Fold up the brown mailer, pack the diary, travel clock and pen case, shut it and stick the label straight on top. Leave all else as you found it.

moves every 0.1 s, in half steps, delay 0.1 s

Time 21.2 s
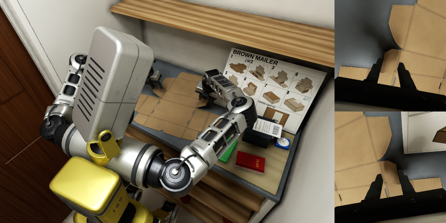C548 R539699452495595532589519459038e554630366 L476699480528595517590481460038e403626434

R419520533507496525500 L579520465488502478500
R430544527502496524500 L568544469487502482500
R449564520499498516500 L551564478488502488500
R468576512498500509500 L532576486
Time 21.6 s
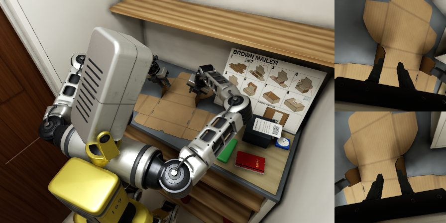C548 R526693457483591539587532462034e552631369 L489693474540591514586468461034e407627434

R472538515 L529540493499500494500
R483526505 L514528489
R492530503 L508530497
R500524500 L500522502
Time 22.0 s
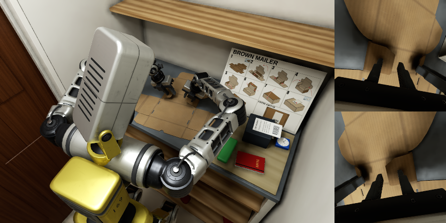C548 R519705460478590539585537462036e549638372 L496705471544589509585463462036e411634435

R513484494497500496500 L487484506501500504500
R526454487495500493500e508460488 L474454511503500508500
R540442485493500485500 L460444517507500515500
R542452476490500477500 L452454515508500523500
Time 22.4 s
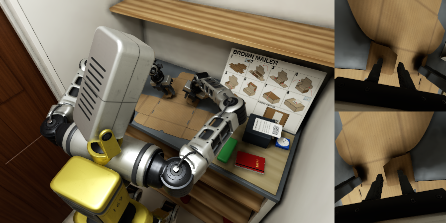C548 R521703459480591537586534461036e550635371 L494703472541590510585465462036e410631435

R529458458486500478500 L450458493505502526500
R511456439483498485500 L449456465500502522500
R495478418480496493500 L442478439491502520500
R489510404478496502500 L438510426483504517500e460474493
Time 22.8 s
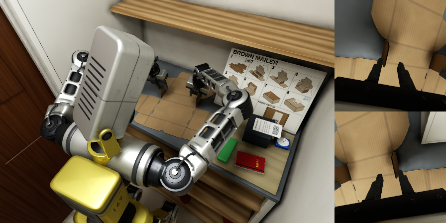C548 R527693451493596528590518460036e551625367 L483693470526596513589481460036e406621433

R487530399475496507500 L435530422480504514500
R491532398475496507500 L433532425480504512500
R496534399477498506500 L428536428479504510500
R502538400479498508500e531504458 L427538432477502510500
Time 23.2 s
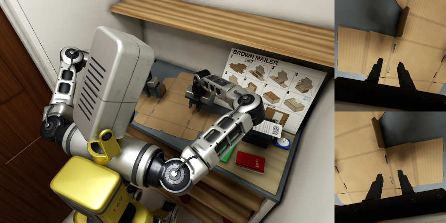C548 R525696432490599514590514460036e558623359 L471696457517598503590486459036e396617432

R504538402479498510500 L425540436479502510500e441528501
R505538408481496510500 L428540440481504508500
R505544428485496507500 L445544455485504507500
R502548455491498504500 L466546472491502504500e482534503
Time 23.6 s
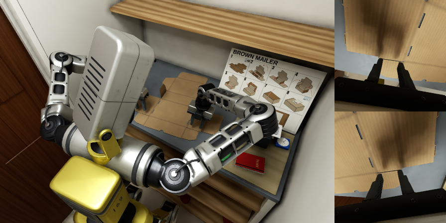C548 R525704409484599497590514459036e564625350 L453705441509599487590486459036e384622432

R500532480 L485532486494500503500
L495512495
R500504498
hold
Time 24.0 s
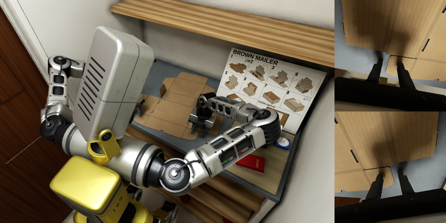C548 R525710403482598493590514460036e566628348 L449710438507598482590486459036e381626432

R498504500 L500506498
R492502503 L509504494
R483502507 L519504490
R479502510 L524504487
R481500510 L523502490
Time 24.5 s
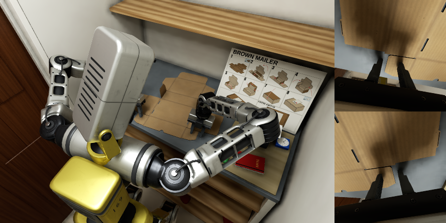C548 R524710403483598493590513459037e565628349 L450710437506598482590487459036e383626433

R487492506 L517494493
R491482506 L513482496
R483468509503500506500 L519468492497500492500
R476458511504500509500 L524460489496500489500
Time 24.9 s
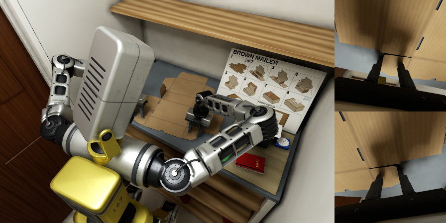C548 R522709404483598492590512459037e564627351 L452709436505598482591488459037e385625433

R464456517507500515500 L536458485495502485500
R453464521508498519500 L549462479492502481500
R438478528510498521500 L566476472490502479500
R425496534510498523507 L579496467489502476507
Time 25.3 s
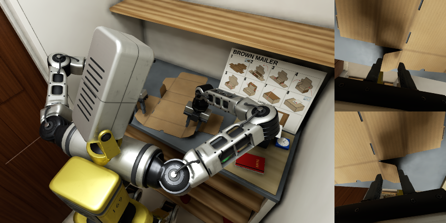C548 R518699406478597495589518459039e564624349 L456700434511597481590482460039e383623432

R421518535509496529500 L581518465487502472500
R524516498495500495500 L482516515499500508510
L447526530502500522504
R528518495495502497500
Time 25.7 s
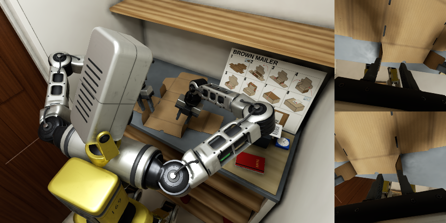C548 R511694409474597499589523460036e563623351 L462694431516597480589477461047e386621432

R498500498 L502500498
hold
hold
hold
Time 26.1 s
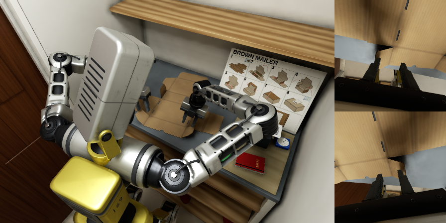C548 R515696408475597497588521458036e564624350 L460696433513597480590480460040e385622432

R524498485500498498500 L477496506500500500497
R544498474497496496500 L455498512500502500500
R537512479 L463512509
R515530491 L485530505
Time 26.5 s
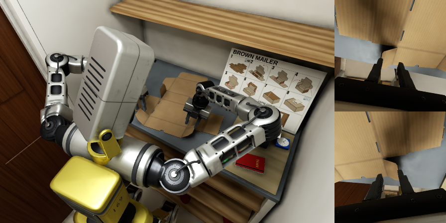C548 R519696406477597496589520459036e566624347 L456696435513597479589479460036e381622431

R498540500500500502500 L504538499
R487534506501500504500 L513532496498500498500
R476512511501500504500e491502520 L526512489497500496500
R464488517503500506500e488490521 L534490486499500494500
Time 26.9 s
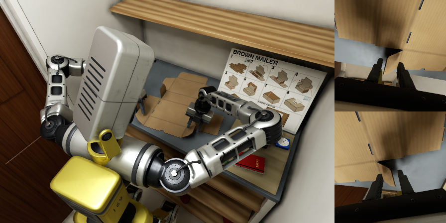C548 R520703405475597496589521460036e566627347 L455702435514597479589479460036e381626432

R462478517505500507500 L538478483498500490500
R462478517506500511500 L538478483496500489500
R462484515504500511500 L538486485494500489500
R462494517504500509500 L538494485494500491500
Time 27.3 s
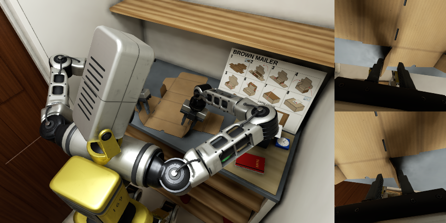C548 R512699408470595498588527461036e564626350 L462699431519595477588473460036e384625433

R460502517504500511500 L540500483496500489500
R460508517504500513500 L540506483496500489500e519506505
R462518517504500509500 L538518483496500491500
R466528514503500506500 L534528486497500494500
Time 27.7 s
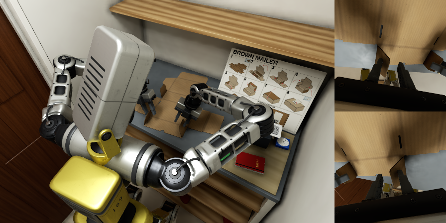C548 R504699412462593501585535462036e563628354 L471699428526593473585465462036e388626434

R476534511 L524536489
R487536506 L515536493500500498500
R494532503 L506532497
R500522500 L500520500500500500500
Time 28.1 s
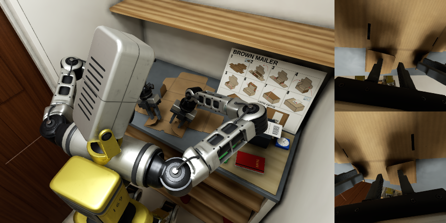C548 R499705415460592502584538462036e561632358 L476705425529592472584462462036e393630435

R513484494499500496500 L487484506501500504500
R526452487497500492500 L474452511503500508500
R538444483493500485500 L462442517507500515500
R548454483490500477524 L455454520510500523524
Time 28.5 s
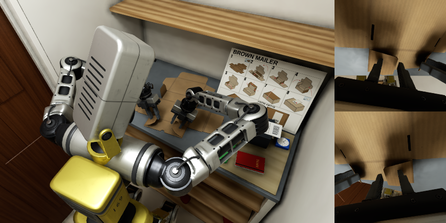C548 R501703414463593502585535462036e561630356 L474703426527592473585464461036e391628435

R554452496492500477500e493456493 L460454538510500523500
R559446512494502479500e489456496 L467448553512500520500
R572468525499502482500 L468468571513498514500
R585500531503500485500 L465498584512498508500
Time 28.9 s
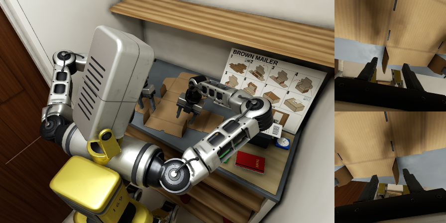C548 R512692413478597497589519459060e560621354 L465692434512597481589481459060e390620432

R593520530504500489500 L459520589511498504500
R592528524504502491500 L456528583511500502500e484512501
R588536514506502491500 L450538572511500502500
R584544505507500493500 L445544565510498500500
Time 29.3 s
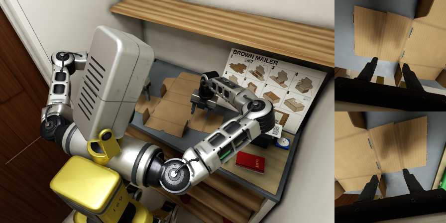C548 R531694418486599499590512459060e562623353 L457694452509599489590487459060e387621432

R581550499505500495500 L442552560508498501500
R576554494505502495500 L445554553506500499500
R554556494 L462556535504500499500
R530552497502500498500 L479550518504500499500
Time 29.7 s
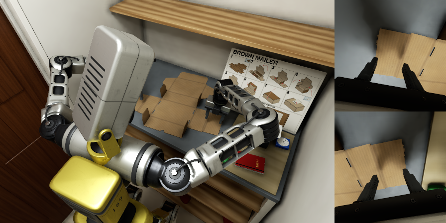C548 R549704418491600503591510459060e566628348 L446705465509599494591490459060e382627433

R512532500 L491532508
hold
hold
R495504505 L508506497
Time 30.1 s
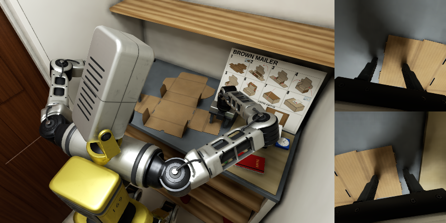C548 R553711418492600504591509459060e566632349 L443711467510599496591490459060e381630433

R490502510500498500500 L517504493500498500500
R484502513 L524504489
R482500511 L524500489
R485486509e493484507 L519488490
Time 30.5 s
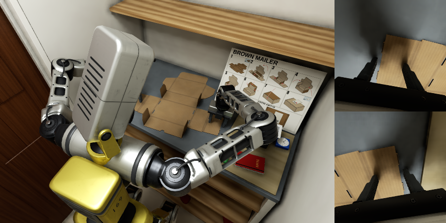C548 R551711419492600503591508459061e566632350 L445711467508600497591491460061e383630434

R489470506e496480501 L511472494
R483456507503500504500 L517456493499500496500
R475452509503500506500 L524450489497500494500
R468452512504500509500 L534450486496502491500
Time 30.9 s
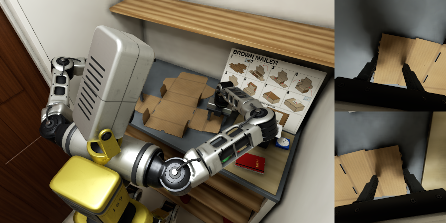C548 R550706420493600503591508459061e565629350 L447706466508600497591491460061e383628433

R460454515504498511500 L540454483496502489500e506480497
R453462519504498513500 L547462479494500487500e510484498
R457470518504500511500 L543470480494500489500
R491480504504500509500 L509480494
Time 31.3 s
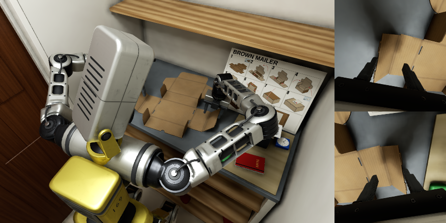C548 R544696423488599506591514460061e564625351 L453696463513599495591486460061e384624433

R530492486 L470492512497502494500
R553516476 L449514522499500496500
R551544476 L449544522
R534566486 L466566514
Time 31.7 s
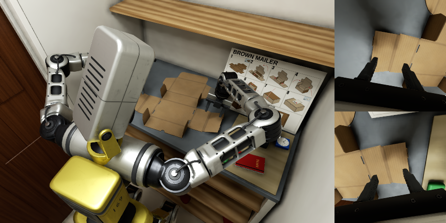C548 R547694421484598508590518460060e566626347 L449694465517598493590482460060e380624432

R515568495 L485570507
R502552500 L500552500
R494530503 L508530497
R479508510 L523508492500500498500
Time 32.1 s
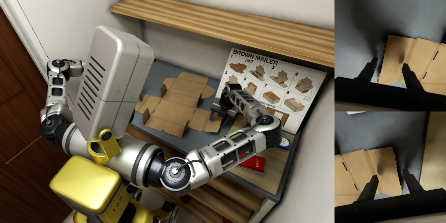C548 R552708419483598507590518460060e568632346 L445708467517598493590482460060e378631433

R464492515503500504494e491488516 L534492486499500496494
R460476515503500508500e494486509 L540476485497500492500
R451466519506498513488 L547466479494502487488
R455472519504498513500 L543470480494502487500
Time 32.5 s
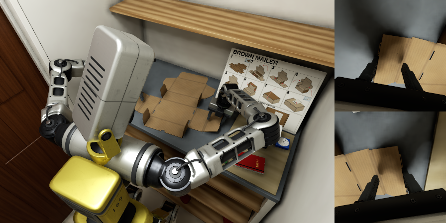C548 R548706421482598509589520460055e567631348 L449706465519598492590480461055e381630433

R474470511504500511473 L524470489496500489474
R492476501504500511500 L504474497496500489500
R509488494504500509482 L491484504496500491481
R513496496503500506500 L489494506497500494500
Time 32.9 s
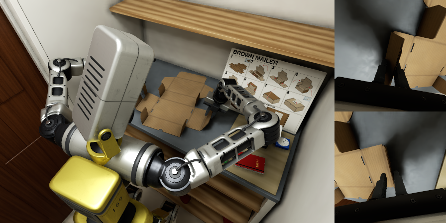C548 R542700423474596512588528461018e567630348 L455700462527596488587471461019e380630433

R502496500 L496496501
R498492500499500496500 L500492500501500504500
R494482503497500492500 L506482497503500508500
R489472506496500489500 L513472494504500511500e522470500
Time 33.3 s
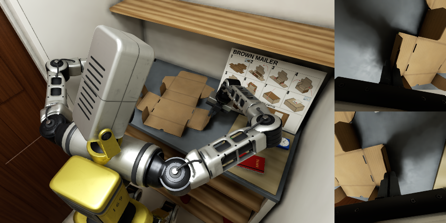C548 R543699423472595512587530461002e567630346 L453699463529595488587469461002e378630432

R479462510496500487500 L521464492504500513500
R466454514492500479500 L532456486508500521500
R455452519489498472500 L543452480511500528500
R445456522486498470500 L555454476514500532500
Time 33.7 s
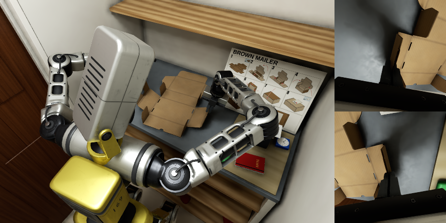C548 R540693424481598509589521460002e563624351 L456693462520598492589478460002e385622432

R442462525487500472500 L560460475512500530500
R438472528489500474500e426464562 L562472474511500526500
R445484524492498481500 L553484478507500517500
R489504504503498508500 L508502497497500492500
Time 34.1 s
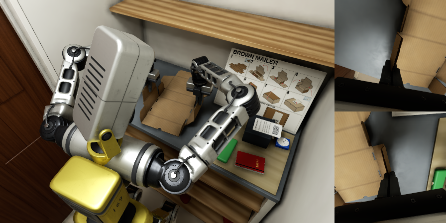C548 R528683430506600497591494459002e550615365 L469683456495600503591505459002e405614431

R538522483517498536500 L460520517483500464500
R564542472525500556500 L436540528476500445500
R562548472525500558500 L438548526473498442500
R540534483515500538500 L460538517483498462500
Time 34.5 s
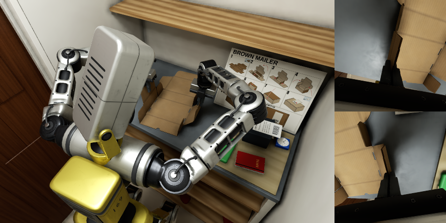C548 R532687428486599507590516460002e560621356 L464686458515599494590484459002e391620433

R517514495
L504520497
hold
L508518497
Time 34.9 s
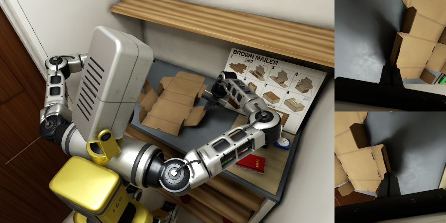C548 R537691425470594514586533462002e566628347 L458689461531594487586466461002e380626432

hold
R495496505497500496500 L506516499500500502500
R487482506494500487500 L500514502501500506500e513490502
R476468511489500476500 L497516505504500513500e516486501
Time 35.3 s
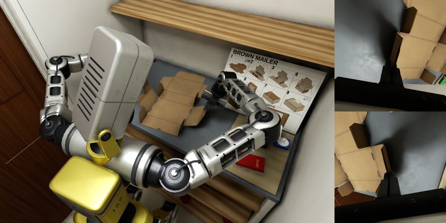C548 R537690425471595513586532461002e566627348 L458689461530594487586467461002e380626432

R462462515486500466500 L494522503508500521500
R454464517483500464500 L494526501511500524500
R452472517486498466500 L498528498511500524500
R454482517486498470500 L502524498508500521500
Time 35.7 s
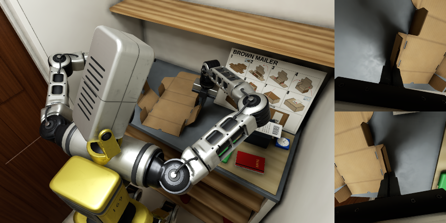C548 R531683428492600504591509459002e557618358 L457692462518598493589481460002e385623433

R459492518490498477500 L504518497504500513500
R476500511497500492500 L504510497498500500500
R519508490507500517500 L508498497491500483500
R556520475518498541500 L511488494487500472500
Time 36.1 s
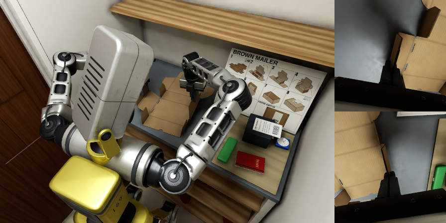C548 R523680431508600496591491459002e546614367 L456695462509600497591490459002e389622433

R575534468525498558500e606558393 L515484493486500468500
R566538472522500555528 L513486494487500474528
R536524485512500530500
R509506496
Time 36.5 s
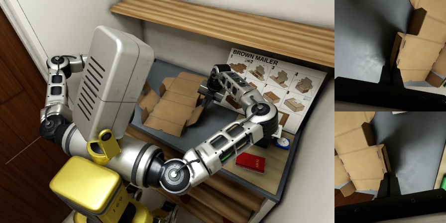C548 R536686425474596512587529461017e565624348 L458692460529595487586468460017e381626432

L500500500500500498500
R508486497500502500540 L494484501
R523452490498508502500 L476448511497500496500
R518436489494520499500 L465422508498492498540
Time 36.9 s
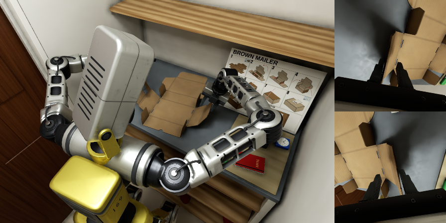C548 R538686424470594514586533461060e566625346 L458690461531594486586466461030e380627432

R490458500481538487500 L470432491498472511540
R457492512473556476500 L486458470500454524540e499444482
R440512519472568471500 L502484457504442534519
R433520521477574474514e430456574 L512502445504432534500
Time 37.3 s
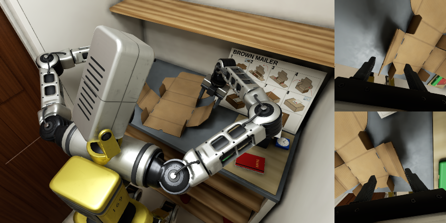C548 R536677424481598509574521436070e563618349 L452677459526596491594472478072e375619429

R427532526482578481500 L519518436505420528500
R422540529489578486500 L520528429506410519500
R420548529495576493500 L522538429504404509500
R422554531500574498500 L524546431502402500500
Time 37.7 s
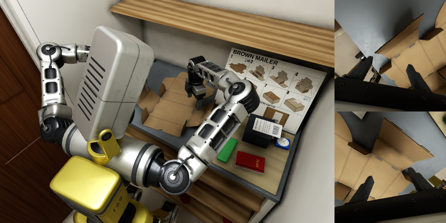C548 R521683430499600500530501405084e548612364 L456680446507600504594492533082e384608426

R423558533500572500500 L525558434499406494500e548476495
R422562531500572502500 L522568441499414492500
R435576524500558502500 L515574461499442494500
R457588518500540500500 L509572482499472496500
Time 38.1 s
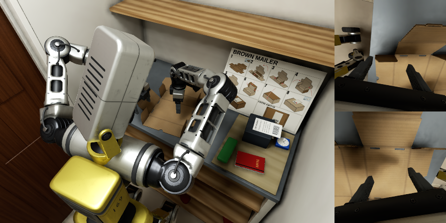C548 R506694436500600500483500401084e535615376 L460690433505600509559490580082e395602425

R479572510500520500500 L506548497500490498500
R494544503
R500524500
R500518498502500500500 L500498500
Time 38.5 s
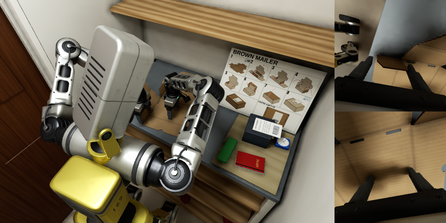C548 R498710439500600500459500409084e529623382 L462702429505599509541489591082e400605427

R500520500
R500526498
R500528498
hold
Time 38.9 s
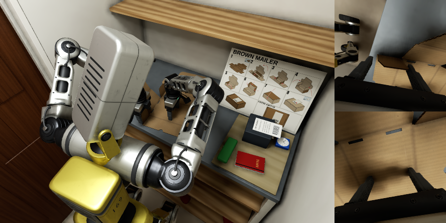C548 R498711439500600500459500409084e529624382 L461702429505599510541489591082e400605427

hold
hold
hold
L501502506
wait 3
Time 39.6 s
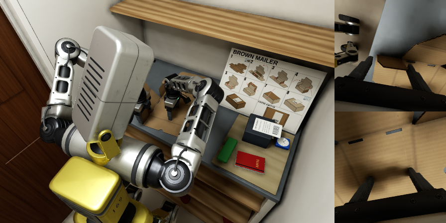C548 R498711439500600500459500409084e529624382 L461702429505599510541489591082e400606427

L504500511
L506498521
L509488525
L511478524
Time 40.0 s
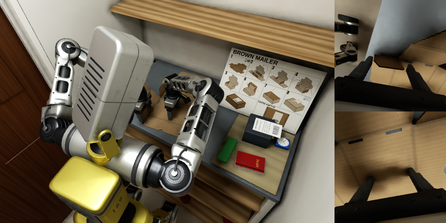C548 R498711439500600500459500409084e529624382 L462702432505599510541489591082e400606427

L514472530
L519470537
L525470546
L528476554
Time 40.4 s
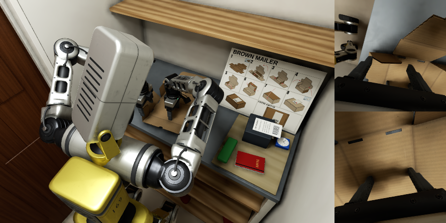C548 R498711439500600500458500409084e529625382 L465695437505600508541490591083e399606427

L532486561
L532498565
L533512567
R500524498500498500476 L529524560
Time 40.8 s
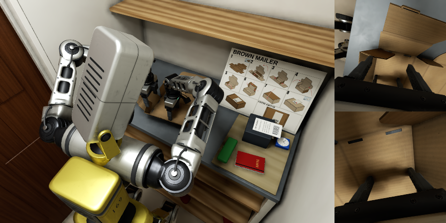C548 R498711439500600500458500409084e529624382 L471691448504600508541491591083e403608428

R500508498 L517528540
R502484498500498500462 L508528519
R501502504500500500504 L497500496500500500500
hold
